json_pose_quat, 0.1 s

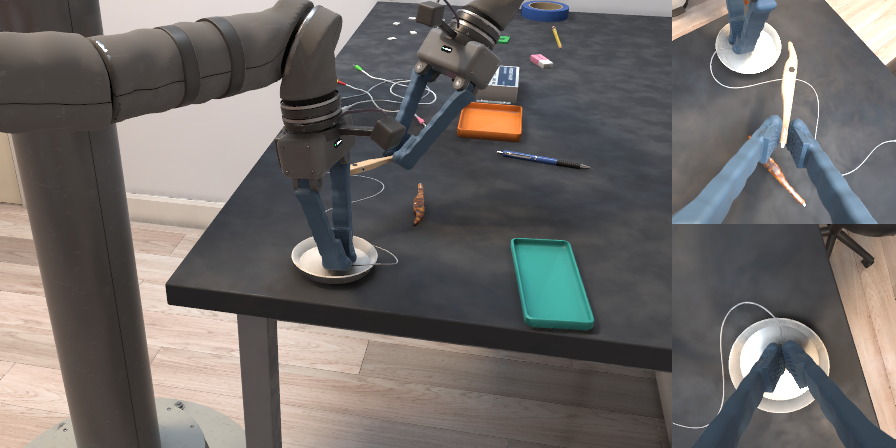R 513 -100 17, 18 2 -98, 7 -100 -1, 0. L 517 63 82, -30 -53 -79, -87 49 0, 6. Camera 870 -792 487, -40 78 -48, 89 46 0
{"right": {"position": [0.513, -0.100, 0.017], "rotation": [0.006, -0.995, -0.034, -0.089], "gripper": 0.000}, "left": {"position": [0.517, 0.063, 0.082], "rotation": [0.277, 0.476, -0.819, 0.162], "gripper": 0.006}}

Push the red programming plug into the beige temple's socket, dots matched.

{"right": {"position": [0.513, -0.100, 0.014], "rotation": [0.004, -0.996, -0.032, -0.087], "gripper": 0.001}, "left": {"gripper": 0.000}}
